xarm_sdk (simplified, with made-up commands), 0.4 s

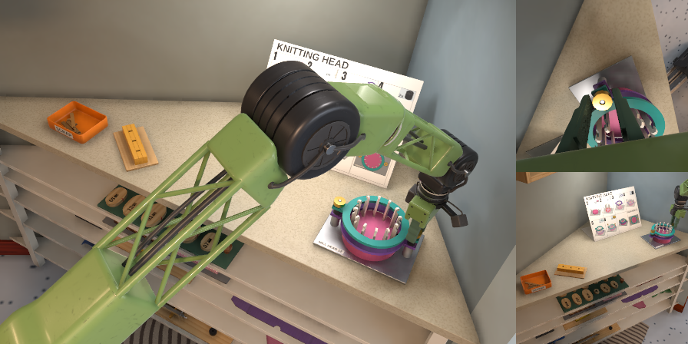R 980 -277 85, 0 0 -100, -100 -1 0, 34. Camera 142 -465 1004, 56 44 -70, 66 -75 5
arm.set_servo_cartesian([980.3, -276.7, 85.0, -180.0, -0.2, -89.3])
arm.set_gripper_position(277)

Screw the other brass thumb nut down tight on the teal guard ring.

arm.set_servo_cartesian([980.2, -276.7, 84.8, -180.0, -0.2, -53.9])
